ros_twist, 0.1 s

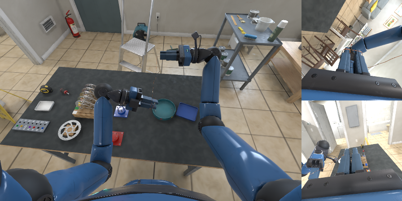R 637 -33 1268, 2 100 -4, 100 -2 0, 8. L 450 -2 1143, 1 -94 -35, 42 -31 85, 15. Base. Camera 104 3 1642, 59 2 -81, 4 -100 0

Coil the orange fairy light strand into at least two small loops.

right_twist: {linear: {x: 0.057, y: 0.067, z: -0.200}, angular: {x: 0.00, y: 0.00, z: 0.00}}
right_gripper: {position: 0.000}
left_twist: {linear: {x: -0.008, y: -0.050, z: 0.122}, angular: {x: 0.00, y: 0.00, z: 0.00}}
left_gripper: {position: 0.015}
cmd_vel: {linear: {x: 0.000, y: 0.000}, angular: {z: 0.00}}
